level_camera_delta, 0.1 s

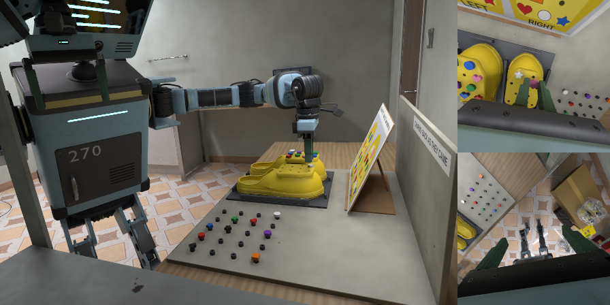R -317 32 608, 0 100 0, -78 0 -62, 110. L 219 288 871, 0 100 -1, -38 -1 -93, 17. Base. Camera 440, -3 28 96, 100 10 0

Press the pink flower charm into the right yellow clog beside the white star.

R500500500 L500500500500500500483 B500500500
